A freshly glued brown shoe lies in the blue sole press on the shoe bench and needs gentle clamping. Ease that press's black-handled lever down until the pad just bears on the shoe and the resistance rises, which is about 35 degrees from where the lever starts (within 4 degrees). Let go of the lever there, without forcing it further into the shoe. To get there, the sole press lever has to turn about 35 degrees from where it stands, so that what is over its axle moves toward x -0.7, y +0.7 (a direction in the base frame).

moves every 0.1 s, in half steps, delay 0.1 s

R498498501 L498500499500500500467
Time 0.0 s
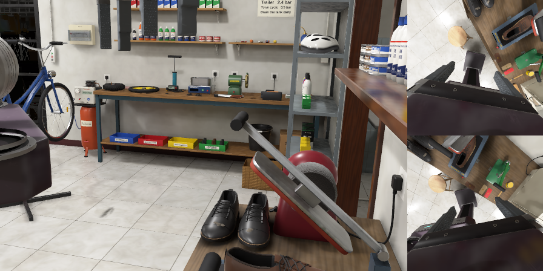C513 R488499396500600500552500414110e426439381 L453507468500600500552500414110e390441462

L509504496496496499500
L527512493488492497500
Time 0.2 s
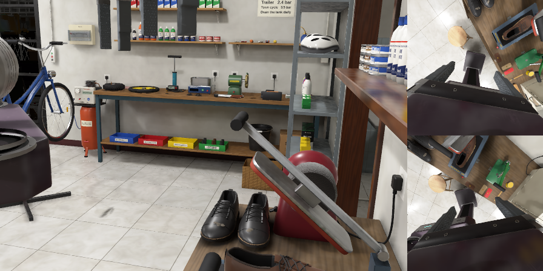C513 R487499396500600500552500414110e426439381 L454507468500600499552499415080e391441462

R500500500 L549520487481488495500
L567526483475484491500
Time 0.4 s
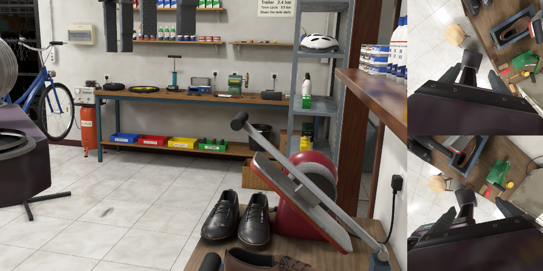C513 R487499396500600500552500414110e426439381 L459509466502600493556493417077e395442463

L574528481472482490500
L576528481472480490500
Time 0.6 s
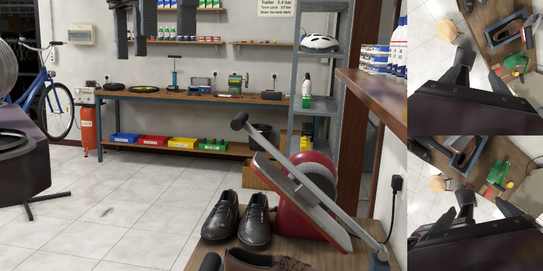C513 R488499396500600500552500414110e426439381 L465511465505599485560485421077e397443464

L576526481472480490500
L576526481470480490500
